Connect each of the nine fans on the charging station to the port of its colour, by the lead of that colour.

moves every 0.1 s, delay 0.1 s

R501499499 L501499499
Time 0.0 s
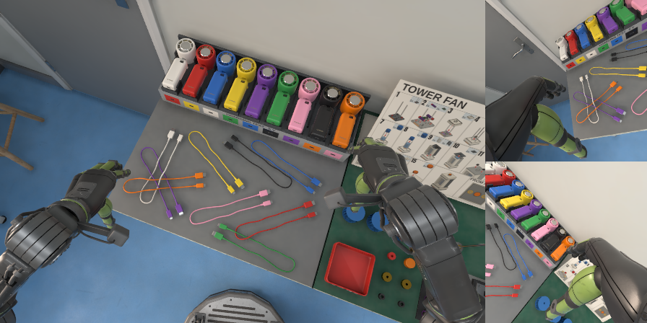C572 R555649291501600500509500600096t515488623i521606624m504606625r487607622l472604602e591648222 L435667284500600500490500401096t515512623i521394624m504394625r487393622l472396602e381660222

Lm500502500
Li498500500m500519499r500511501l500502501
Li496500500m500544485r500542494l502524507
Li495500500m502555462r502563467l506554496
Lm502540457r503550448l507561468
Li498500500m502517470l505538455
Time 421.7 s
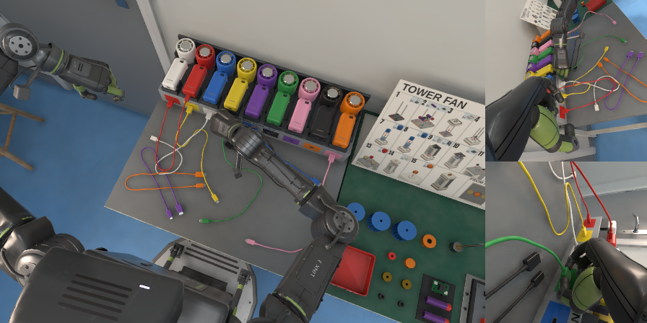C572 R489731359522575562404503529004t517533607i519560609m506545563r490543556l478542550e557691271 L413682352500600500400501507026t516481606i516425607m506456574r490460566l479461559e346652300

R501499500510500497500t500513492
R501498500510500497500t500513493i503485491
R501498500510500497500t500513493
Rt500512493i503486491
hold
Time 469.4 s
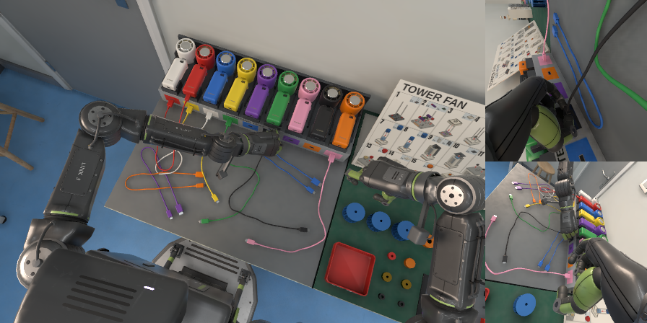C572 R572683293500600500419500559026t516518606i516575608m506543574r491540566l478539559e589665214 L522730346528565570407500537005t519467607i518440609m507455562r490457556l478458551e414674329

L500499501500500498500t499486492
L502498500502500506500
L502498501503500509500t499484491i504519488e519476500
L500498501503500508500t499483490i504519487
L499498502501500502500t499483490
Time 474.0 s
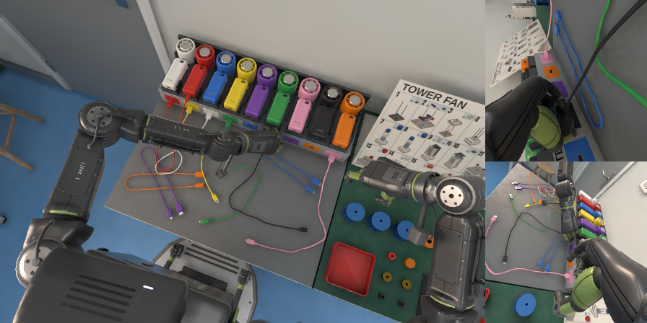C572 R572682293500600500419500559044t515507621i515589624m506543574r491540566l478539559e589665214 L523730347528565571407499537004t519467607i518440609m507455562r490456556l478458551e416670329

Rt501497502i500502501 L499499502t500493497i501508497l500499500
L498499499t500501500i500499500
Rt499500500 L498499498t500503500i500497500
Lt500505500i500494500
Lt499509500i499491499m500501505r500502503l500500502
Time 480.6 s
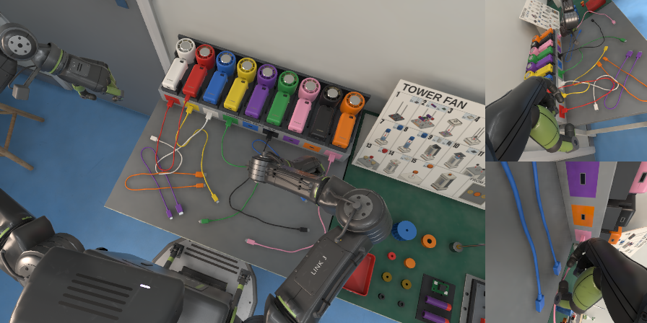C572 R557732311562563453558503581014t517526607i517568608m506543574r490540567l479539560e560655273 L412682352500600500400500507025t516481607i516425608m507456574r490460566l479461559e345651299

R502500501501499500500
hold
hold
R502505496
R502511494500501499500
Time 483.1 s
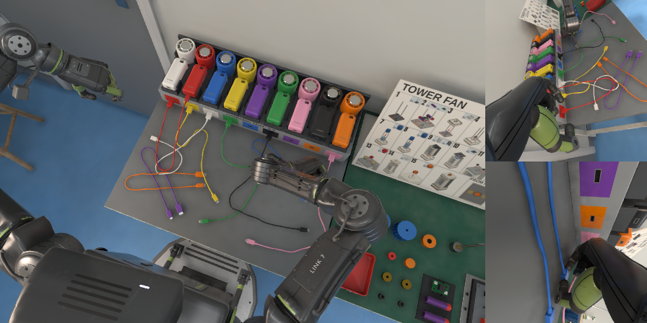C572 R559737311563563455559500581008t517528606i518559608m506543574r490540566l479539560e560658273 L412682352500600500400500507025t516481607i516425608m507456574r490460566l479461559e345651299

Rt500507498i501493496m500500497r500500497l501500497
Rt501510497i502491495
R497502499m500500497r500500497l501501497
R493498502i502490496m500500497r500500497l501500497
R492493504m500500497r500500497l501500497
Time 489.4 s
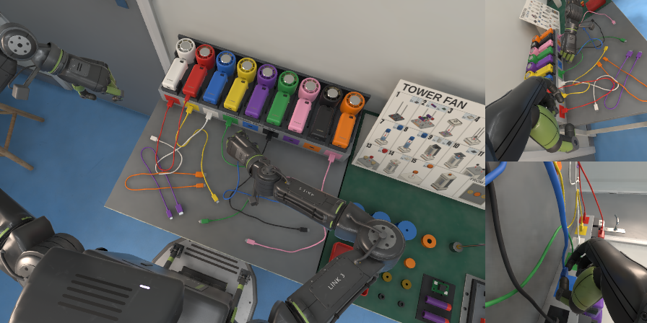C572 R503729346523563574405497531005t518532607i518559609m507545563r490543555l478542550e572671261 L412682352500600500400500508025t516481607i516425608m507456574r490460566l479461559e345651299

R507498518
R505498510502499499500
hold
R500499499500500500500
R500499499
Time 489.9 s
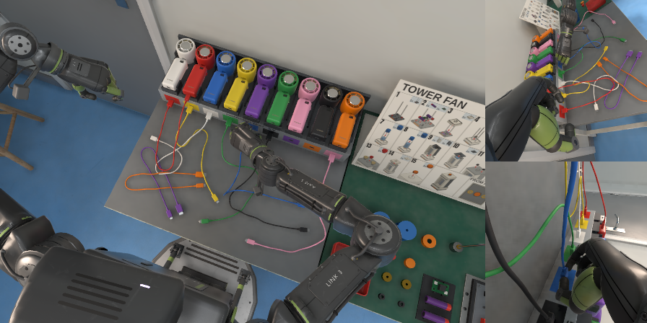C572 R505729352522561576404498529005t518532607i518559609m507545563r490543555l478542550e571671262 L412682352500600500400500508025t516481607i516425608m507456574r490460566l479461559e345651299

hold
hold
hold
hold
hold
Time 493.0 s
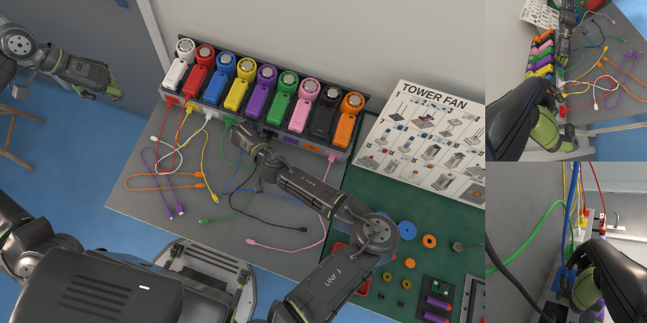C572 R505730353521563575405497530005t518532607i518559609m507545563r490543555l478542550e570669264 L412682352500600500400500507025t516481607i516425608m507456574r490460566l479461559e345651299

R501500500498501495500
R500500499497502492500
R501500498499501498500
R502500498502500506500
R503500498504500511500t500511493i503485491
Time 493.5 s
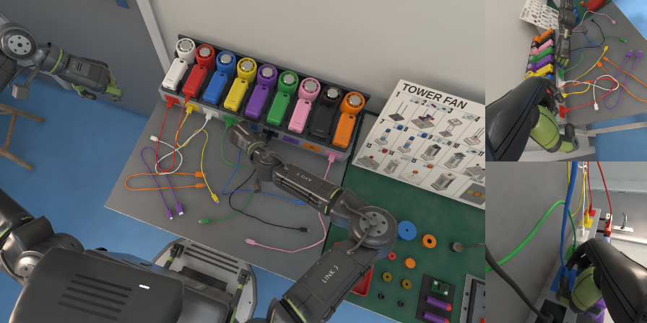C572 R505730353525563574405501531005t518532607i518559609m507545563r490543555l478542550e570668264 L412682352500600500400500507025t516481607i516425608m507456574r490460566l479461559e345651299

R502499499504501510500
R500499500501501502500t500513491i503483489
R499498501498500493500t501515491i503481488
R499498501496499489500t501513492i502483489
R500498501496500490500t501515491i503481488
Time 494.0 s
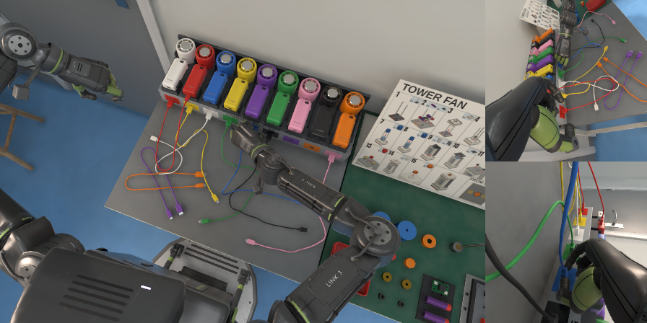C572 R505730353523563574405498531005t518532607i518559609m507545563r490543555l478542550e569668265 L412682352500600500400500508025t516481607i516425608m507456574r490460566l479461559e345651299

R503498501500500498500
R504498500503500506500
R504499500502500506500
R503499501
R502499502499501498500
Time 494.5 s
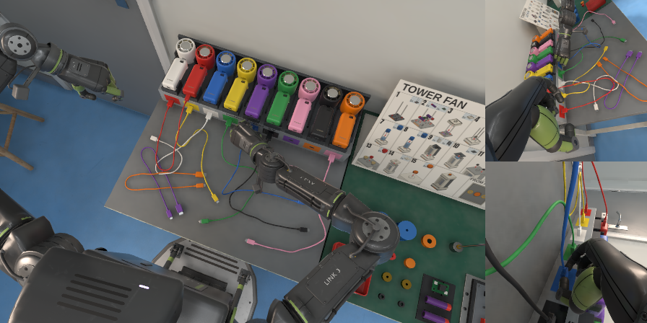C572 R505730353522563574405497531005t518532607i518559609m507545563r490543555l478542550e570669264 L412682352500600500400500507025t516481607i516425608m507456574r490460566l479461559e345651299

R503499503499501495500e493486509
R503499504500500498500
R504499503502500503500
hold
R504500503
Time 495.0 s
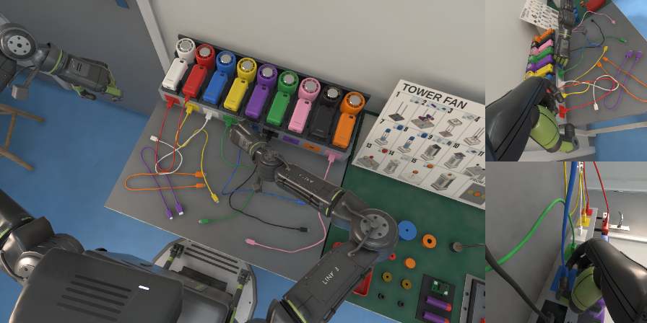C572 R505730353523563574405498531005t518532607i518559609m507545563r490543555l478542550e570668264 L412682352500600500400500507025t516481607i516425608m507456574r490460566l479461559e346651299

R504499503500501500500
hold
hold
R503499500502500506500
R502498499503500510500
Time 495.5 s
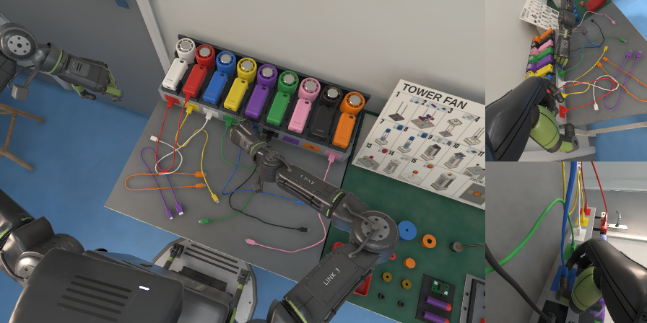C572 R505729353522563574405496531005t518532607i518559609m507545563r490543555l478542550e571670263 L412682352500600500400500508025t516481607i516425608m507456574r490460566l479461559e346651299

R502498499501500503500
R501498499498500493500
R500498500496500488500
R500498501496500489500
R500499501499500498500
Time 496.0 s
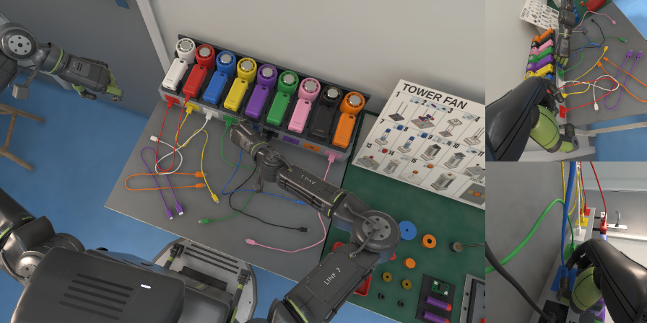C572 R505730353525564573405502531005t518532607i518559609m507545563r490543555l478542550e568664267 L412682352500600500400500507025t516481607i516425608m507456574r490460566l479461559e345651299

R501499501503501507500
R502500500504500510500
R503500500503500508500
R502499501501500502500
R502499502499500496500
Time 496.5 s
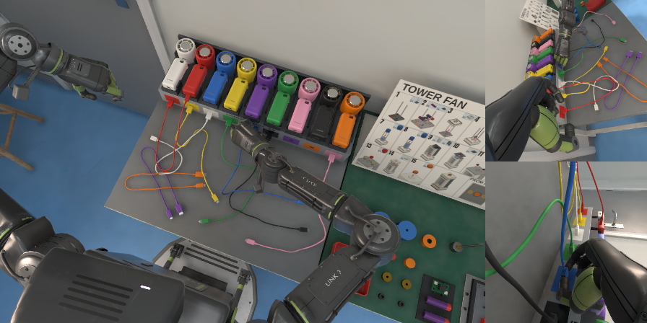C572 R505730353519564575405492531005t517532607i518559609m507545563r490543555l478542550e571671263 L412682352500600500400500508025t516481607i516425608m507456574r490460566l479461559e345651299

R502499502498500493500
R503499503498500494500
R504500503500500499500
R505500503501501503500
R505500503501501503500
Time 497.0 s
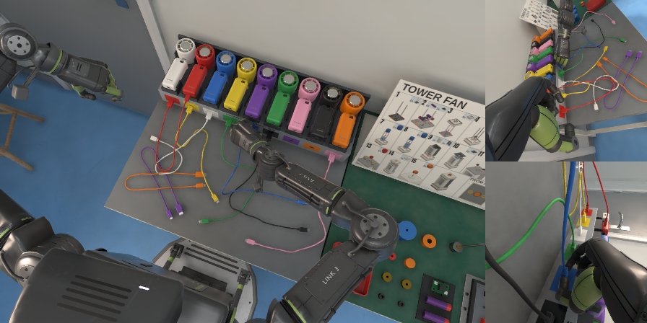C572 R505730353523564574405498531005t518532607i518559609m507545563r490543555l478542550e569668265 L412682352500600500400500507025t516481607i516425608m507456574r490460566l479461559e345651299

hold
hold
R505500504501501501500t500518489i504478484r500500501l501500501
R505501505t501523484i506474479
R506501506501501501500t502524483i506473478
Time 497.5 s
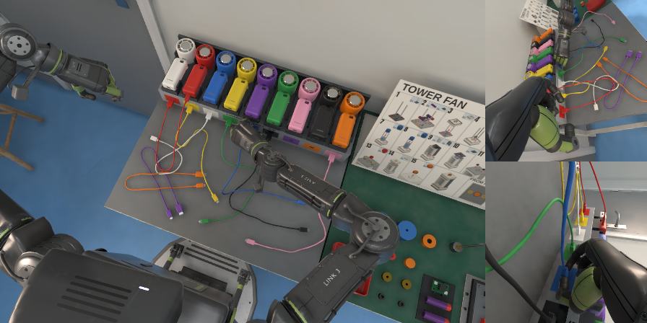C572 R505730354521564574405495531005t518532606i519559609m507545563r490543556l478542551e570669264 L412682352500600500400500508025t516481607i516425608m507456574r490460566l479461559e345651299

R506501506500501502500
R506501505500501500500
R506501506500501497500t502524484r500500499
R506500506500501498500i506472477
R505500505500501501500
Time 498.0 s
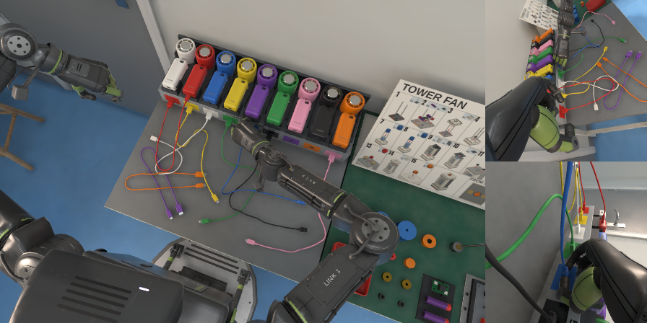C572 R506730354522564574405496531005t518533606i518560609m507545563r490543556l478542551e569669264 L412682352500600500400500508025t516481607i516425608m507456574r490460566l479461559e346651299

hold
hold
R506501506
R507501508501501501500t502524482i506471476
R508501509
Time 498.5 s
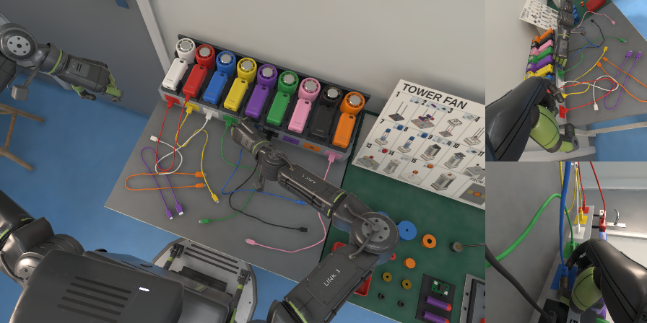C572 R506730355521564574405494531005t518533606i519561608m507545563r490543556l478542551e570670264 L412682352500600500400500508025t516481607i516425608m507456574r490460566l479461559e346651299

R509501509501501501500t503525482i506471478
hold
R507500508500502499500
hold
hold
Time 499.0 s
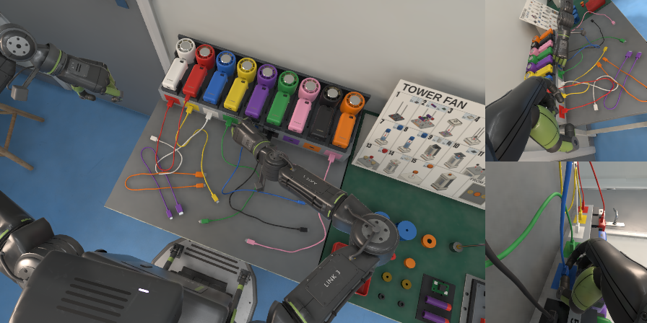C572 R506730355521564574405494532004t518534605i519562608m507545563r490543556l478542551e570670264 L412682351500600500400500507025t516481607i516425608m507456574r490460566l479461559e345651299

R504500503
R501499499
R499499497501501503500
R499499496502500505500
R498499495501500501500
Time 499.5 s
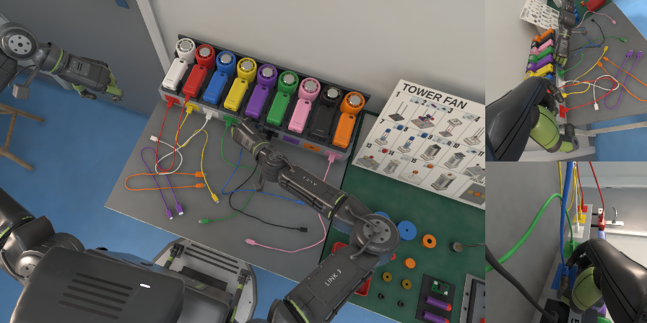C572 R506730354519563575406490532004t517534606i518561609m507545563r490543556l478542551e571673262 L412682353500600500400500507025t516481607i516425608m507456574r490460566l479461559e346651299

R498499495499500497500
R498499496498500497500
hold
hold
hold
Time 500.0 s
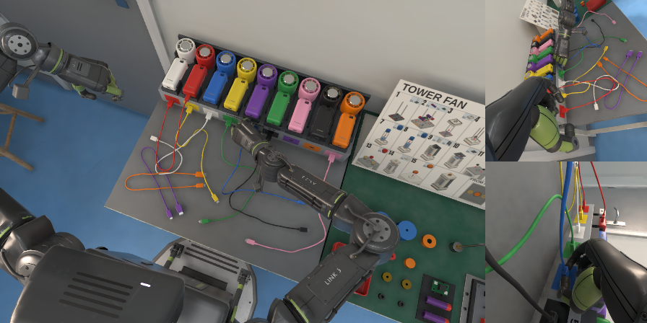C572 R506730354522564574406494533004t517534606i518561609m507545563r490543556l478542551e570671263 L412682352500600500400500507025t516481607i516425608m507456574r490460566l479461559e345651299

R501499499
R503499503
R504499504t504523484i507472478
Rt503518490i505478485
R502500501t500506497i501491496
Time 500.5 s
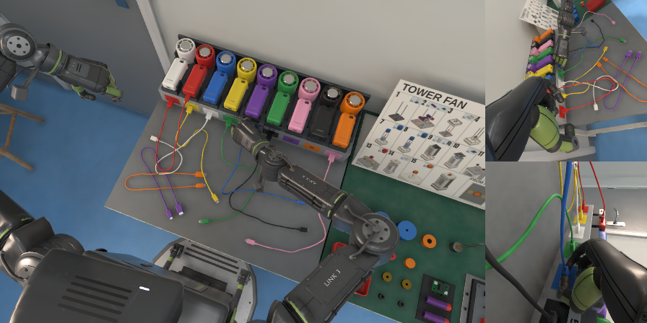C572 R506730354521564574405494532004t518534606i518561609m507545563r490543556l478542551e570670264 L412682352500600500400500508025t516481607i516425608m507456574r490460566l479461559e345651299

R501500498t500499500i500501500
R501499498t500497500i500504500
R501499498t500495500i500506500
Rt499491500i499508499m500499505r500498504l501498502
R499498497t499494500i499504499m500498507r500499503l500499503
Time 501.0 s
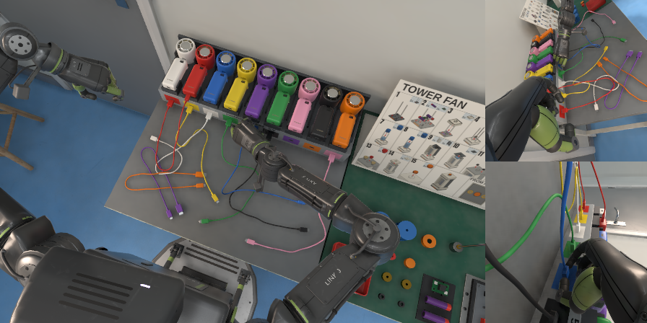C572 R506730354522564574406494533013t517528606i518567609m507545564r490543557l478541552e570671263 L412682352500600500400500508025t516481607i516425608m507456574r490460566l479461559e345651299

R497492491t500498500m500498507r500498507l500498506e502494498
R494486483t500498500i500502499m500500506r500499504l500500504e505489495
R491480476499502500500i500502500m500500504r500500504l500500502
R489478472497505501500t499494500i499505500m500500503r500500502l500500502
R486476472492512502500t498487507i498513508r500500502
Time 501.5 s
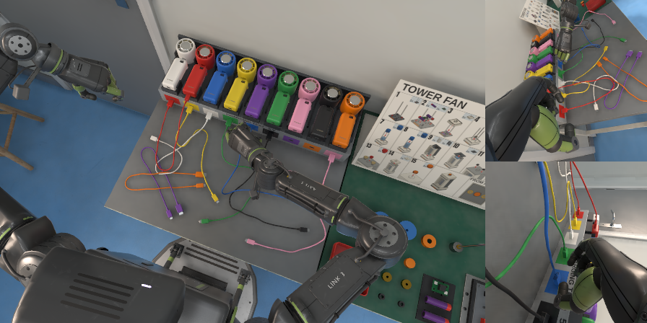C572 R502722345524565572407494536020t517522606i517572608m507543573r490541564l478540557e573665261 L412682352500600500400500507025t516481607i516425608m507456574r490460566l479461559e345651299

R484479471486518503500t499494503i499505500r500500502
R483483472484521504500t499492507i499511510r500500502l501500501
R483487473484523505500t500494507i500508509r500499501
R482491472485523506500t500490512i500511512e478486521
R481494472486522507500t501492510l500499501e477488520
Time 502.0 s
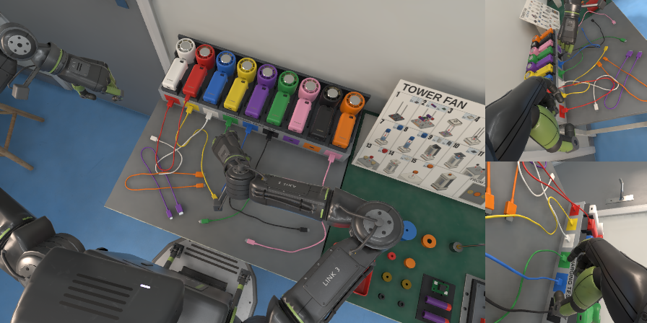C572 R494715328539584538428502570043t515508618i515589622m507543574r490540566l479540559e563655270 L412682352500600500400500507025t516481607i516425608m507456574r490460566l479461559e345651299

R478498471486522509500t501494506
R476502471487523510500t501498502i500500501
R475504472488523511500t501499500
R474508473489522512500t499500500
R473511474490522513500e478514515
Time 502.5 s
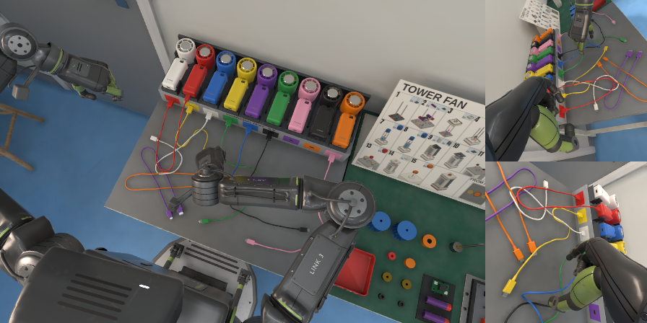C572 R480717311530595500462512592050t516503624i515591625m507543574r490540566l478539560e552657279 L412682352500600500400500507025t516481607i516425608m507456574r490460566l479461559e345651299

R473513475492521513500e481516513
R478511480494517511500e486515509
R485508486496511508500 Le500501500
R492503492497506504500
R498500497499502501500
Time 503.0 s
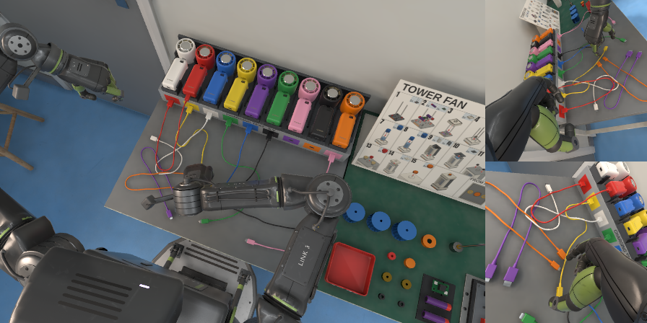C572 R469722302511598484486517597050t515503624i515591625m507543574r490540566l478539560e545663284 L412682352500600500400500508025t516481607i516425608m507456574r490460566l479461559e346650299

R501500499
hold
R500500499
R500509499501502499500
R499518499501505498500
R499520499500504499500
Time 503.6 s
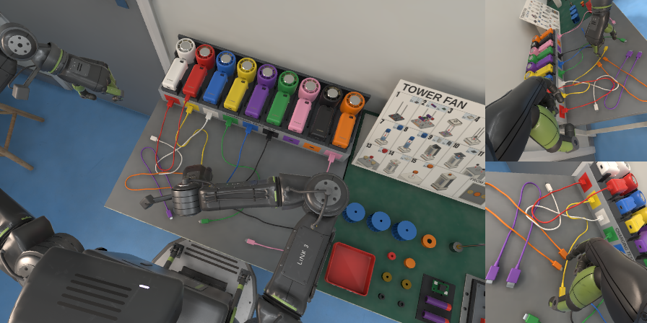C572 R469726302512598484489517598050t515503625i515591625m507543574r490540566l478539560e543665285 L412682352500600500400500508025t516481607i516425608m507456574r490460566l479461559e345650299

R500517497500502500500
R501510491
R502504485
R502501482
R502498483t500502499i500496496
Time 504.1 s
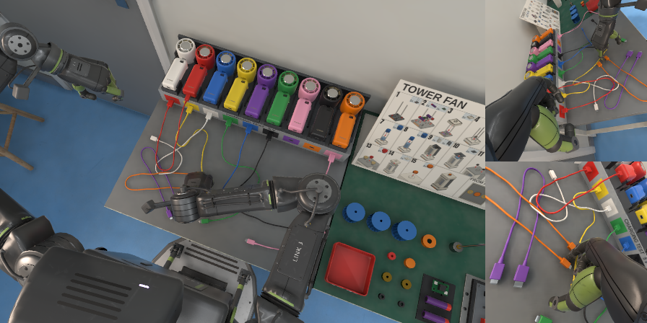C572 R469732298512598484492517598050t515503625i515591625m507543574r490540566l478539560e542669285 L412682352500600500400500507025t516481607i516425608m507456574r490460566l479461559e345650299

R501490489t501507494i501488483
R500483497t501512485i501488483
R500485503502501500500t500510484i501491488
R499492506505501500500t500509488i501490497
R498500508507500500500t500510495i501489500
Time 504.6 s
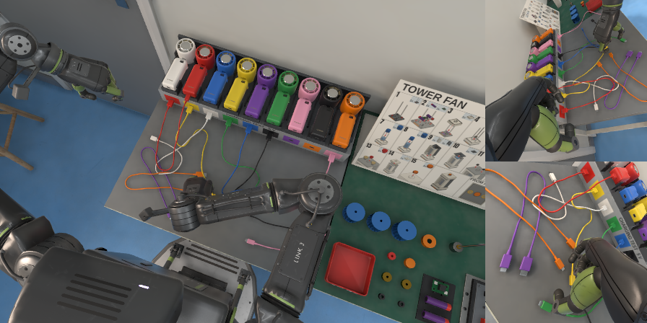C572 R469727295511598486492515599029t516516610i516576608m507543574r490540566l478539560e542667285 L412682352500600500400500507025t516481607i516425608m507456574r490460566l479461559e345650299

R498505510507499500500t501509498i501495500
R498507510507500501500
R498506509507500501500t500504498i501493497m500500499r500500499l501501499
R499503505t500498500i500497500m500500501r500500501l501500500
R500501501502500500500t500501500m500500501r500500501
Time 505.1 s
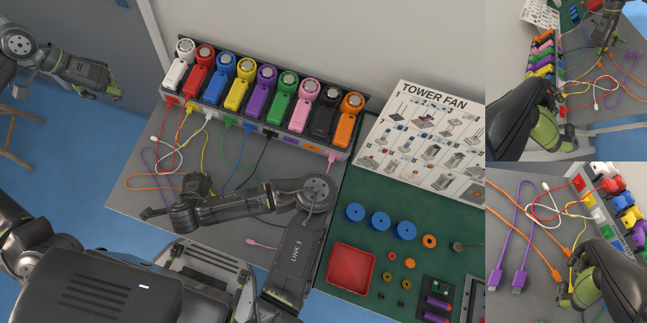C572 R467730301511599499492502600013t517526606i518565607m507543574r490540566l479539559e540669286 L412682352500600500400500507025t516481607i516425608m507456574r490460566l479461559e345650299

Rt500502500i500498500r500500501
Rt501513496i502488494m500500498r500500498l500500498
R501499498500501500500t500501500i500499500m499500500r500500499l500501500
R500502498500505500500t500499501i499505502
R499505498500511501500m500500501r500500501l500500501
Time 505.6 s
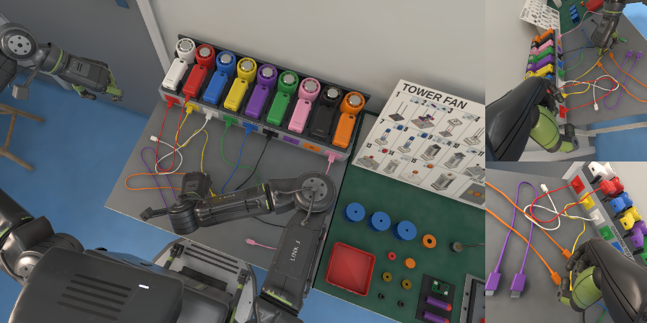C572 R467730301511599499494502600005t517531605i518560606m506543574r490540565l479539559e539670286 L412682352500600500400500508025t516481607i516425608m507456574r490460566l479461559e345650299

R499509498500516501500e485511505
R499511497500519501500e482514505
R500512497500519501500e483514504
R500511497500515501500
R501510498500508500500
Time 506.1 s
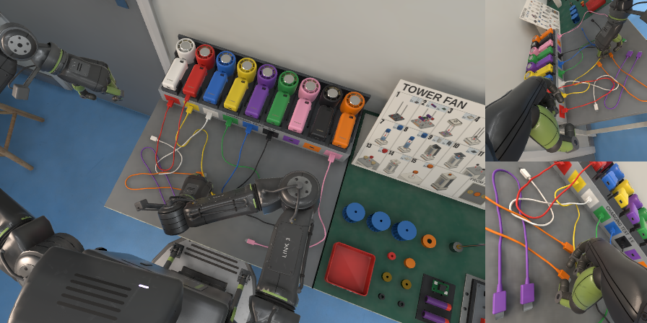C572 R466736301508600496525502597011t517529606i517566608m506543574r490540566l479539560e532677288 L412682352500600500400500507025t516481607i516425608m507456574r490460566l479461559e345651299

R502509498t501505500i501495500
R502505499
R501503498500500500500t500504500
Ri500496501
Ri500496501
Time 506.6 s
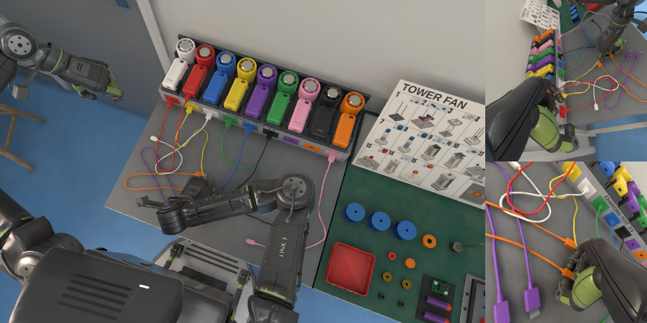C572 R467739301508600497530501596004t518533606i518562607m506543574r490540566l479539560e531678288 L412682352500600500400500508025t516481607i516425608m507456574r490460566l479461559e346651299

Rt500501500i500496501
Rt500503500i500496501
Rt500499500i500500501
Rt501502499i501497499m500500499r500500499l500500499
Rt501506497i501494497m500500497r500500497l500500497
R500501497t501508495i501492496l501500497
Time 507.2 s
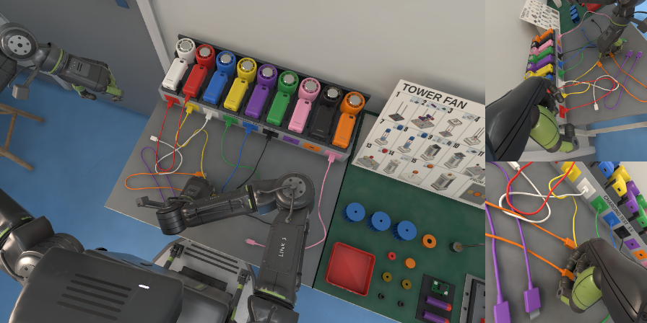C572 R467739301508600497530501596001t518535606i519560607m506543573r490540565l479539559e531678288 L412682352500600500400500507025t516481607i516425608m507456574r490460566l479461559e346651299

R500493497m500500497r500500497
R500484497t500507496i501492497m500500497r500500497l501501497
R500479499m500500497r500500497e499480503
R501481499t501508497m500500497r500500497l500500498e497475503
R500488499t501509496i502492496m500500497r500500497l500500498e497484502
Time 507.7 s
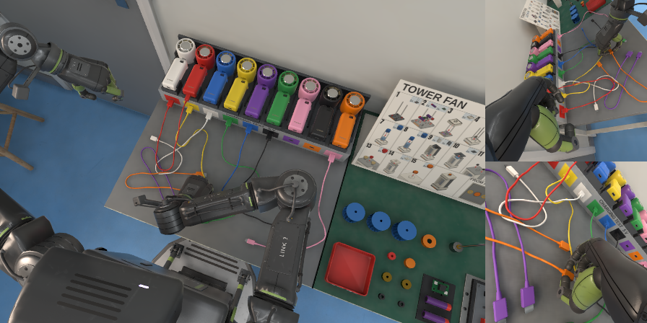C572 R467732300508600496529502596001t518535606i518559607m507543568r490540560l479540554e531671289 L412682352500600500400500508025t516481607i516425608m507456574r490460566l479461559e345650299

Re498495501
Ri502491496m500500497r500501498l500501498
R501498499
R501498499500499501500t501510495i501490495m500501498
R501495500501493501500m500501498r499501499l500501499
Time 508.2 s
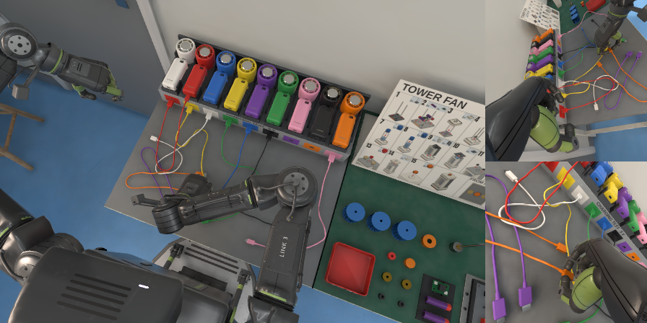C572 R467731300508600496528502596001t518535606i519559608m507544564r491540557l479541552e531670289 L412682352500600500400500507025t516481607i516425608m507456574r490460566l479461559e345650299

R501492501501486501500t501512494i501489494
R500488503501479502500m500501499r499501499
R500486504501474502500r500502499e525484491
R500485503501472502500e525483488
R498486502501472502500e526486487
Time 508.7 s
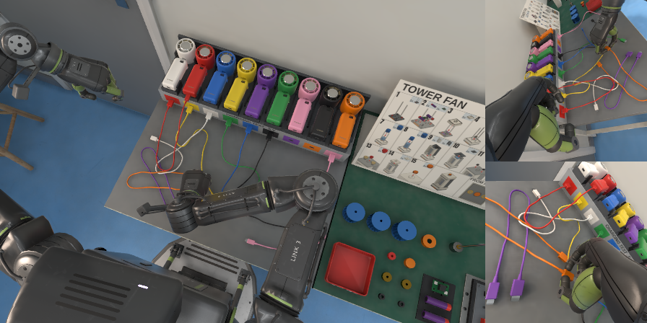C572 R466725303506600500488501599002t517535606i518559608m507545563r490543556l478542551e543662285 L412682352500600500400500508025t516481607i516425608m507456574r490460566l479461559e345650299

R497488500501471501500e523489487
R496488500500471501500
R495489500500472501500
R495489499500472501500
R496489499500471501500
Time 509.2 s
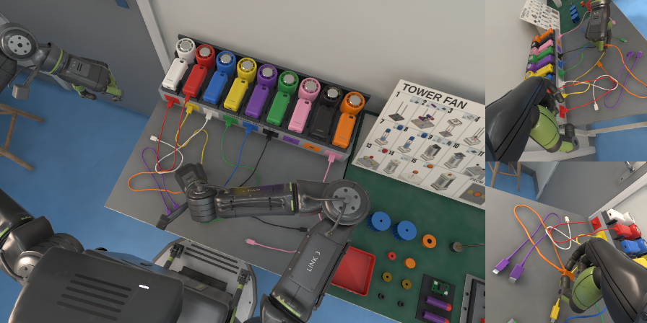C572 R464719303504600502443500582002t517535606i518559608m507545563r490543556l478542551e552658279 L412682352500600500400500508025t516481607i516425608m507456574r490460566l479461559e345650299

R495488499500471501500
R493486497500471500500
R491484495501471500500
R488480493502471500500
R487477490503472499500
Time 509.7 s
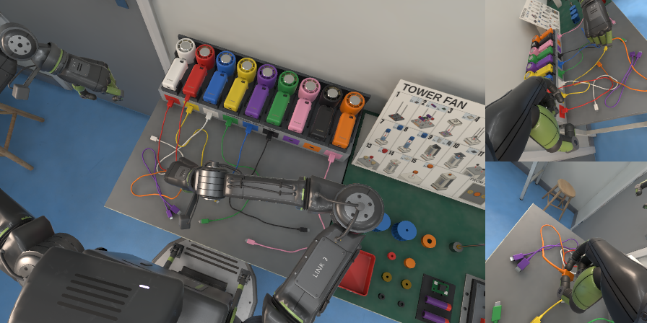C572 R459711302501600505406500535002t517535606i518559608m507545563r490543556l478542551e555651276 L412682352500600500400500508025t516481607i516425608m507456574r490460566l479461559e345650299

R486474491504475499500
R485471493504479499500e487493507
R486468497504486500500e487487505
R488466502504493500500
R488465504503497500500
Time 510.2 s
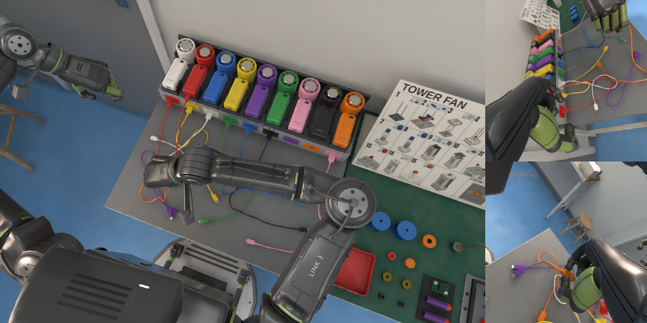C572 R451695300500599513400500503002t517535606i518559608m507545563r490543556l478542551e549645279 L412682352500600500400500507025t516481607i516425608m507456574r490460566l479461559e345650299

R488466504503499500500
R490471503503499500500
R493477502503499500500
R496486501
hold
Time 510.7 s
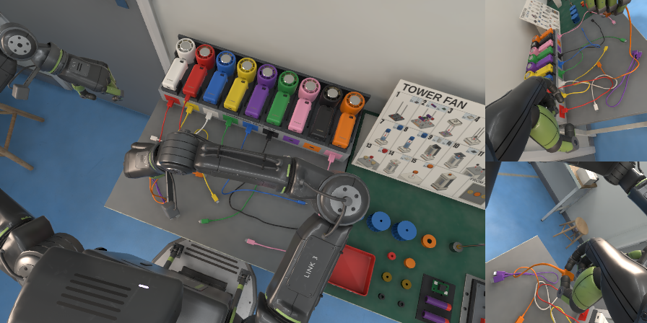C572 R446681303500598517400500500002t517535606i518559608m507545563r490543556l478542551e544639279 L412682352500600500400500507025t516481607i516425608m507456574r490460566l479461559e345650299

hold
hold
hold
hold
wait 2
R505495494501494500500
